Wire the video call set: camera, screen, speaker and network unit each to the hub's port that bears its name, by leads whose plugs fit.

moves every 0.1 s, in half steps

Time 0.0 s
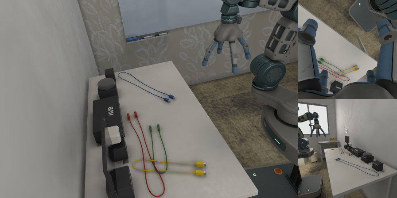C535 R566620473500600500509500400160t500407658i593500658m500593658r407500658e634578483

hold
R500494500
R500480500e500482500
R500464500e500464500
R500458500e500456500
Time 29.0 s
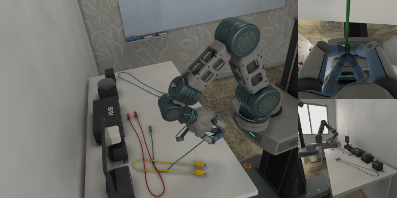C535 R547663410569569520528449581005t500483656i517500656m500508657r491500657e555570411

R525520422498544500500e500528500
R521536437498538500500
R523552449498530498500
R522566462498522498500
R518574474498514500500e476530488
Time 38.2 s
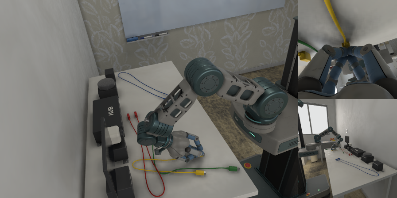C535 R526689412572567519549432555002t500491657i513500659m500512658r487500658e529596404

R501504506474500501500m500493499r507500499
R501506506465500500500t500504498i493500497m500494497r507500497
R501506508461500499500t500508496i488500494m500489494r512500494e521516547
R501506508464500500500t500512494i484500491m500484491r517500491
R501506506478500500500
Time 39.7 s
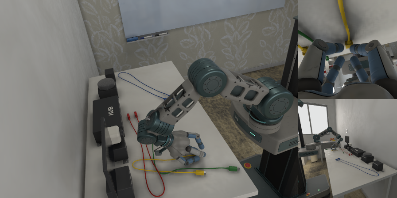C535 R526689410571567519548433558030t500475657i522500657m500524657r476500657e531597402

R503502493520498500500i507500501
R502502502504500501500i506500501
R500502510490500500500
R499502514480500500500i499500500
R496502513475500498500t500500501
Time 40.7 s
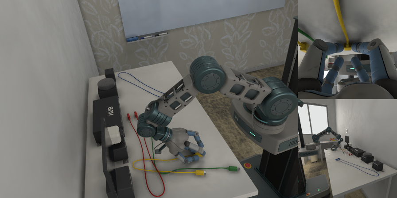C535 R526690413572569504546448572031t500475657i526500657m500526657r474500657e533598411

hold
hold
R500498500t500497500
R498494500500498500500
hold
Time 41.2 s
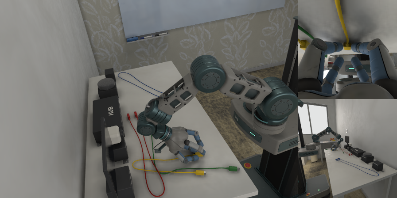C535 R525689413572569503546449573034t500473657i526500657m500526657r474500657e534598411

R498500500t500501500
R500504500
R500508500
hold
hold
Rm500495500r505500500
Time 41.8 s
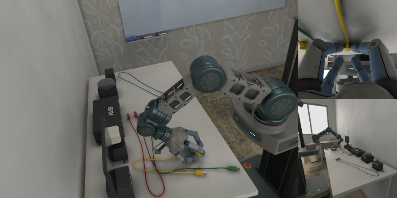C535 R525690413572569503546449573032t500475657i525500657m500526657r474500657e533598411

R500504500
Rm500495500r505500500
Rm500495500r505500500
Rm500495500r505500500
Rm500495500r505500500
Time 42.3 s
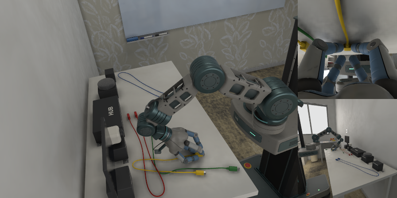C535 R525690413572569503546449573024t500475657i525500657m500518657r482500657e533598411

Rm500495500r505500500
Rm500495500r505500500
Rm500495500r505500500
Rm500495500r505500500
Rm500495500r505500500
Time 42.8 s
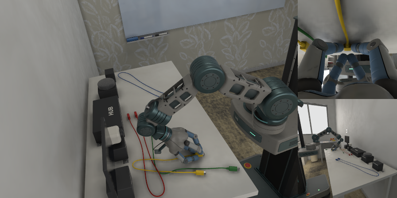C535 R525690413572569503546449573018t500475657i525500657m500512658r488500658e533598411

Rm500494500r506500500
Rm500496499r504500499
Rt500513494i479500490m500478486r522500486
Rt500527485i461500474m500460466r540500466
R500502500t500530480i456500466m500456457r544500457
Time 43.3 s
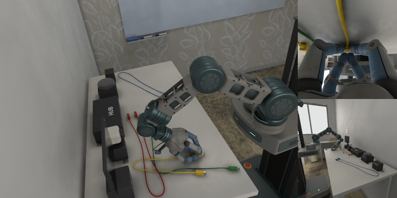C535 R525691413572569503546449573011t500478656i521500656m500509657r492500657e533599411

Rt500524486i464500475m500462467r538500467
Rt500518491i472500483m500469476r531500476
R500502500t500513494i478500488m500475482r525500482
hold
R500502500t500514493
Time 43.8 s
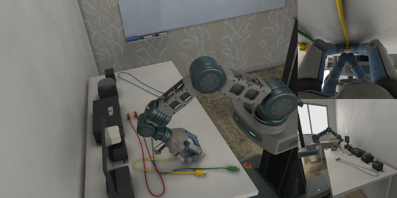C535 R525691413572569503546449573011t500478655i521500656m500509657r492500657e533599411

hold
R500504500t500516492i474500485m500472479r528500479
Rt500520489i469500480m500467474r533500474
Rt500523487i465500476m500463469r537500469
Rt500526484i461500471m500459463r541500463
R500504500t500529481i457500465m500456456r544500456
Rt500532478i454500460m500453450r547500450
hold
Rt500531479m500454451r546500451
hold
Rt500530482m500469475r531500475
Rt500523487i463500473m500504501r496500501
hold
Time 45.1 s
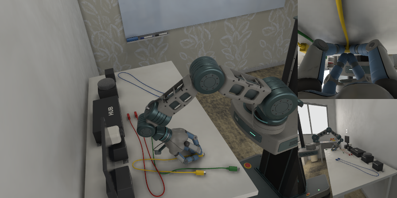C535 R525691413572569503546449573012t500479655i520500655m500510657r490500657e533599411

hold
hold
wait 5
R500494500
R500482500
R500464500
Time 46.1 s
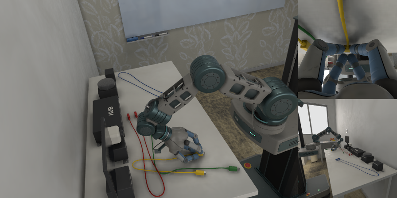C535 R525688413572569503546449573014t500479655i521500655m500512658r488500658e534598411

R500456500
R500470500
hold
hold
hold
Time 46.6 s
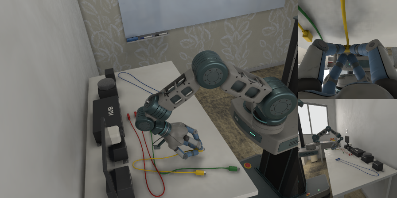C535 R525683413572569503546449573014t500479655i521500655m500512658r488500658e535594411

R495488507500490500500
R491476516500476500500
R487470521500464500500
R488466524500458500500
R486468525500454500500
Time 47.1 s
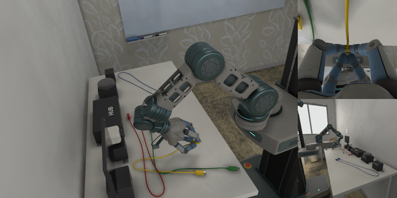C535 R522677419568570522525449583014t500479655i520500655m500513658r488500658e531585409

R484472523500450500500
R482478522502450500500
R481482520502450498500
R479486520500450498500
R479488518500450500500
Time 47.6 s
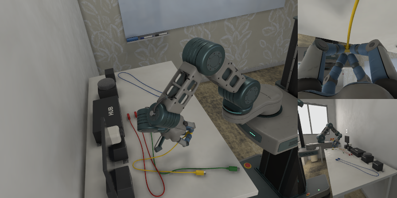C535 R517671426551570550486449585014t500479655i520500655m500513658r488500658e530581408

R479490516500448500500
R479494516502448500500
R477496518502450500500
R479496516500452500500
R479496516500450500500
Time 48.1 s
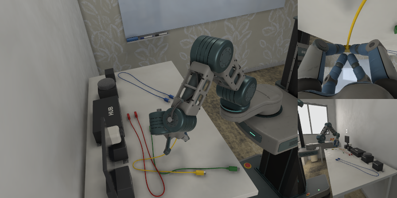C535 R510670431524570568450449570014t500479655i520500655m500513658r488500658e536579406

R479496516500450500500
R479496516500450500500
R477496516500452500500
R476498514500452500500
R476498512500450500500
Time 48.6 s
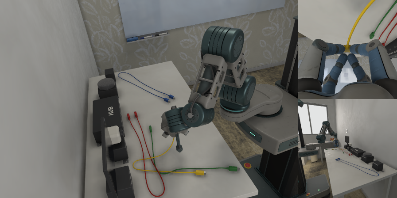C535 R503669435492570571424450540014t500479655i520500655m500513658r488500658e544573409

R478498512500450500500
R476498512500452500500e529484539
R474498511500452502500
R474498511500452500500
R475498507500454500500
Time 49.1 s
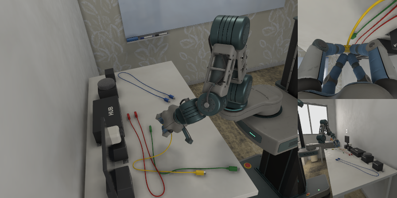C535 R496669438464569562414449506014t500479655i520500655m500513658r488500658e552569418

R474500505498456500500e509490561
R472500503498456500500e502496577
R470500505500454500500e502500581
R471502499500450500500e506500576
R470502493500450500500e507498570
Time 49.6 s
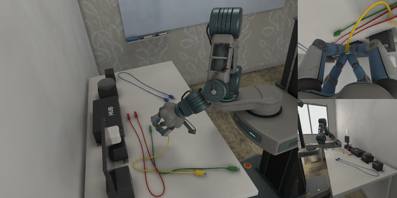C535 R487669437439569538421449466014t500479655i520500655m500513658r488500658e553568436

R470502493500450500500e508496566
R468502492498450500500e507496564
R467502488498450498500e506498566
R465504486500452498500e503502564
R461504485500450500500e498506557
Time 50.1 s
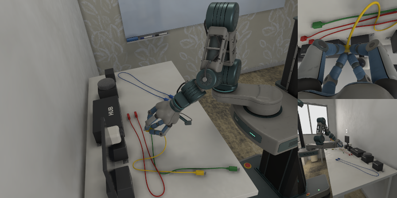C535 R478670434429570508443450435014t500479655i521500655m500513658r488500658e554568452

R456504483498450500500e494508556
R452504482498456500500e488508549
R450504485498464500500
R451504487498478500500
R455506490500490500500
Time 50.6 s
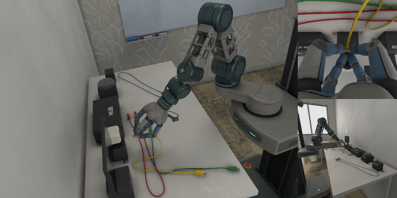C535 R465671429429569486466449421014t500479655i520500655m500513658r488500658e550570462

R470504493
hold
R498500500
hold
hold
hold
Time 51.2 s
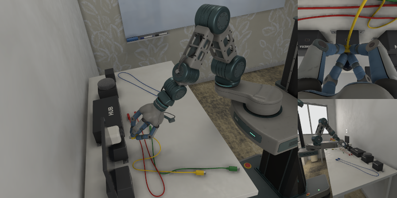C535 R463672429430570486466449421014t500479655i520500655m500513658r488500658e548571461

R498512498
R496524499500498500500
R489536498
R487538498500496498500
R487534496
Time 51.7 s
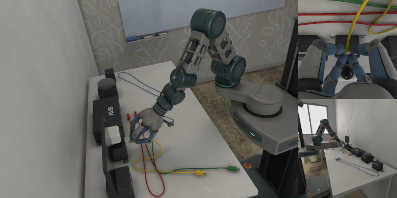C535 R461677428430570485467450420014t500479655i520500655m500513658r488500658e542574458

R486524499500498500500
R489514498
R493506497
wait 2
R500500500
hold
R498500500
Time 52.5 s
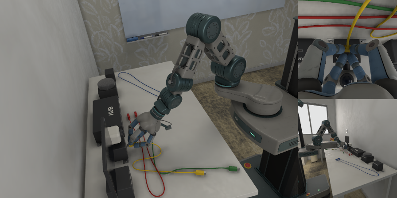C535 R458682427430570484468450420014t500479655i520500655m500513658r488500658e539577457

R494502499502500500500
R491502497
R489502498
R489500498
R487500496
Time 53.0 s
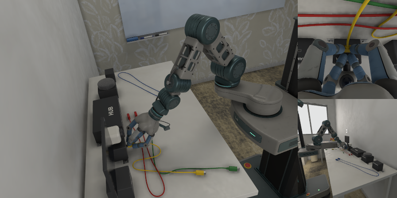C535 R457682427431571484468451419014t500479655i521500655m500513658r488500658e537577456

R485502497500500502500
R485502497499500504500
R483502497
R485500497499500504500
R485500497
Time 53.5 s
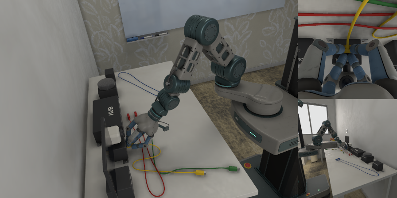C535 R456683427430570484468450419015t500479655i520500655m500513658r488500658e536578455

hold
hold
R489500498498500511500
R494500499495500517500
R496500499494500521500
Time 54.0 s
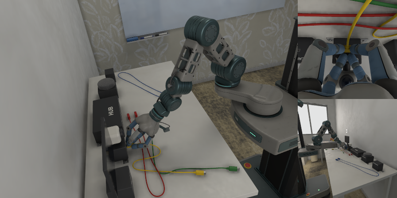C535 R456683427428567484470449419015t500479655i520500655m500513658r488500658e536579454

R494500499496500521500
R489500496
R483498495499500506500
R477498496
R473498495
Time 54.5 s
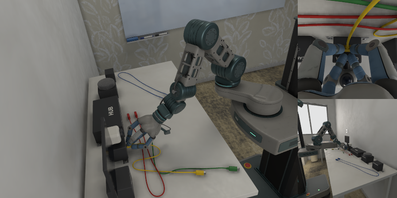C535 R456683427422559482476444421015t500479655i520500655m500513658r488500658e535581452

R475500494
R473500495
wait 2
Ri476500486
hold
Rm500499500
hold
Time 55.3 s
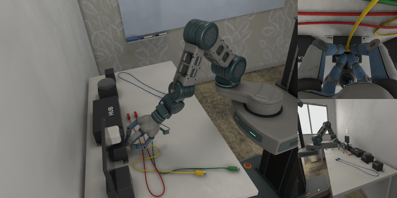C535 R455683427422560482475444421013t500479655i521500655m500512657r489500657e535581452

Rm500489494r512500493
Ri484500493m500482489r518500489
hold
Ri483500492
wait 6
Rt500489500i510500500
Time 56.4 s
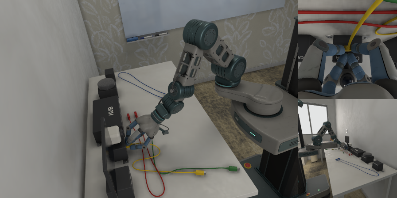C535 R454683427422560482475444421009t500481654i523500656m500509656r491500656e535581452

Rt500484500i510500499
Rt500481499i509500498
Rt500489501i507500499
Rt500501502i501500501
Rt500506503i498500503
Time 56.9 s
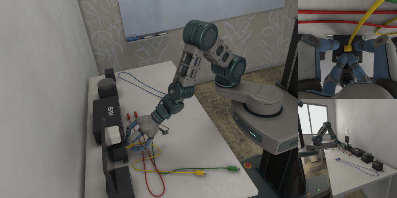C535 R454683427421559482476444421026t500464654i534500654m500509655r491500655e535581452

Rt500506503
hold
hold
hold
hold
R491498497
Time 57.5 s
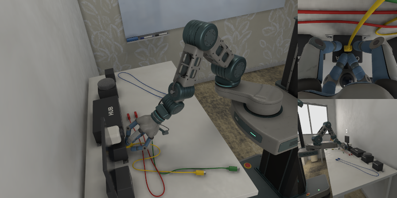C535 R454683427421559482476444421020t500470657i531500657m500509655r491500655e535581452

R500494500
R511490502
R521488504
hold
R506498501
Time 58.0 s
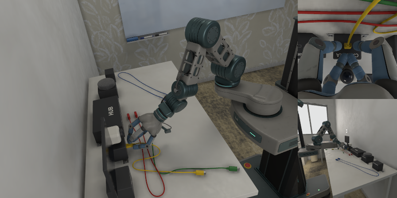C535 R457681428421558482477444421021t500470657i531500657m500509656r491500656e537579452

hold
hold
Rm500507502r493500502
hold
hold
hold
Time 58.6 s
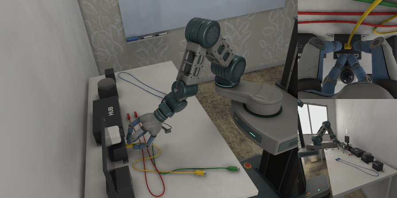C535 R457681428421558482476444421026t500470657i531500657m500514657r486500657e537579452

Rm500501500
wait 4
R506502501501500492500
R513504502501502484500
R514502501503504481500
R514504499503504481500
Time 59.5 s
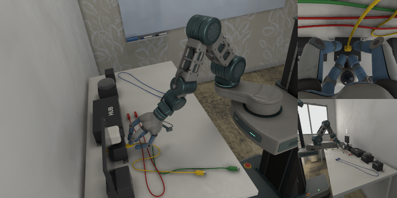C535 R459682428426565484470447421027t500470657i531500657m500516658r484500658e539577454

R521506502502502487500
R526512508
R521518504
R506524501
R496520499
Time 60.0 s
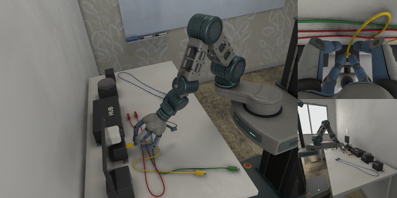C535 R464686429430569485467449421027t500470657i531500657m500516658r484500658e539577454

R489508498
R486502499
R479500498
R473500495
R466500494m500503502r496500502
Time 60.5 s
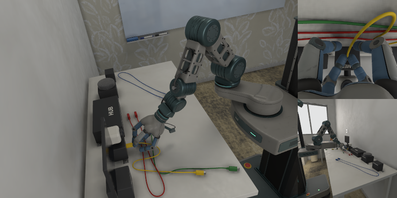C535 R462687428430570485466450420025t500470657i531500657m500514656r487500656e537578453

R466500494500500502500m500506504r493500504
Rm500508505r490500505
Rm500509505r489500505
R468500494r488500506
hold
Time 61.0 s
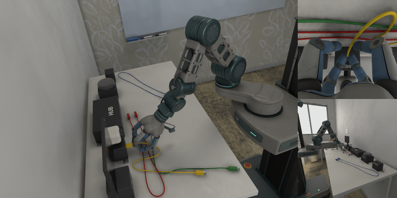C535 R462687428431571485466450420024t500470657i531500657m500513656r487500656e537578453

hold
Rm500506503r494500503
Rm500508505r491500505e479500485
Rm500510505r488500506e471494477
Rr487500506e471492475
Rm500511506r486500506e471496475
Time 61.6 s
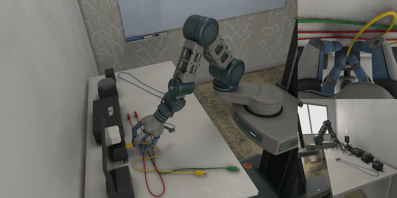C535 R462687428431571485466450420024t500470657i531500657m500513656r487500656e534576450

Rm500512506r485500507e476496478
Re476498478
hold
Re481500483
hold
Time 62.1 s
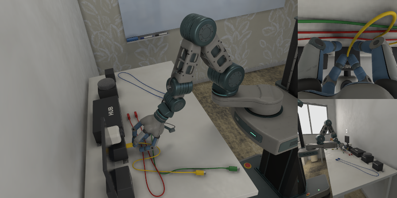C535 R462687428431571485466450420024t500470657i531500657m500513656r487500656e531574446

Re483502485
hold
Re483502485
hold
hold
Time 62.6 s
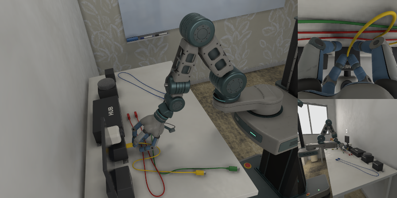C535 R462687428431571485466450420024t500470657i531500657m500513656r487500656e530573443

Re488506488
hold
hold
Re494510487
hold
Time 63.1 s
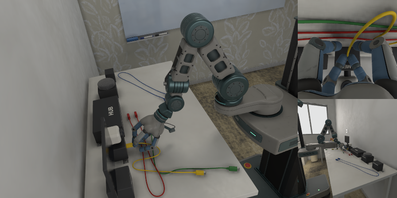C535 R462687428431571485466450420024t500470657i531500657m500513656r487500656e530573441

Re498512486
hold
Re501514484
Re505516481
Re507516482
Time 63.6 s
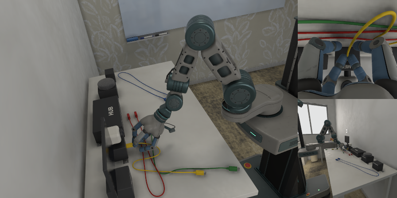C535 R462687428431571485466450420024t500470657i531500657m500513656r487500656e532575439

Re507516482
Rt500503501i496500501m500506502r494500502e507516482
R479486496t500503500m500517501r482500501
R496468499t500503500m500520502r480500502e540488485
R511440502496508501500m500522503r477500503e572470471
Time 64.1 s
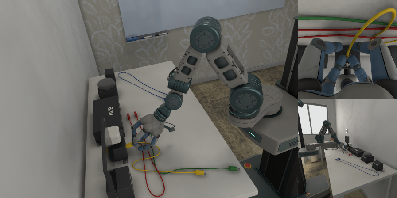C535 R461684428430570485466450420028t500472658i528500658m500519655r481500655e539575435

R523422502490522492500m500515503r485500503
R526426497485536484500m500501501r499500501
R525442491482546479500m500495500r505500500
R529462483482552477500r506500500
R533478480482554479500
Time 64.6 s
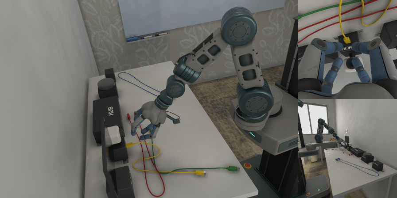C535 R468668427438578497437447443037t500473657i527500658m500529658r471500658e560567423

R533488478484554479500
R533494478486554480500m500499500
R533496478488554480500
R531498480490554479500
R529498481492556479500
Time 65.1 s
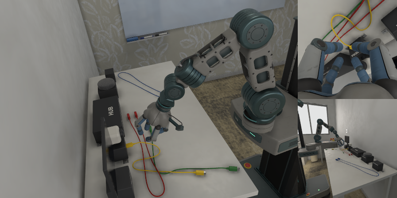C535 R478667422456589513410457489035t500473657i527500658m500527657r473500658e565567415

R529500481493556481500
R529500481494556481500
R529500481494554481500
R527500481497554482500
R527500483499556482500
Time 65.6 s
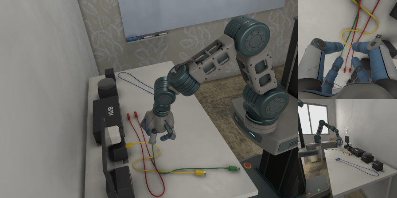C535 R486667417482595524411474538035t500473657i527500658m500527657r473500658e560570410

R529502481501556482500
R527502481501556482500
R527500481503556481500
R529500481505556483500
R529502481507554482500
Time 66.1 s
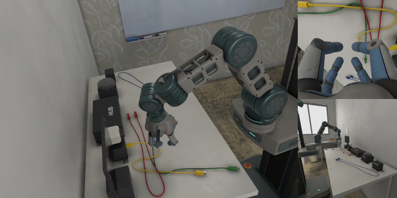C535 R494666413509596527436484575035t500473657i527500658m500527657r473500658e550575405

R529502481507554482500
R529500479509554482500
R530500476511554482500
R530502476511554484500
R530502476513554483500
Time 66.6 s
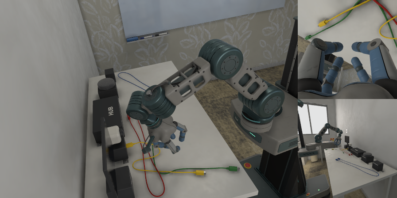C535 R503667406539589523482483597035t500473657i527500658m500527657r473500658e540582401

R532502476515554483500
R532504474517554483500
R533504472517552483500
R535504469519552482500
R539510467521552482500
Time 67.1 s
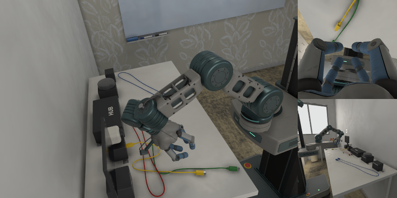C535 R512667399559580512522469592035t500473657i527500658m500527657r473500658e533589399

R543518466523550482500
R541532468520542484500
R534548474516530489500
R521552484509518494500
R509544492504508497500
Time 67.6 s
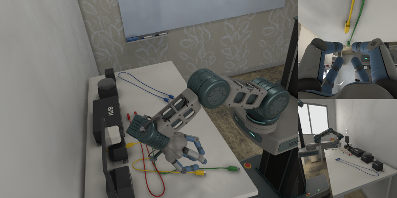C535 R523676390572570501549449571035t500473657i527500658m500527657r473500658e531601393

R502528500e503528495
Re508512499
R500502500
hold
hold
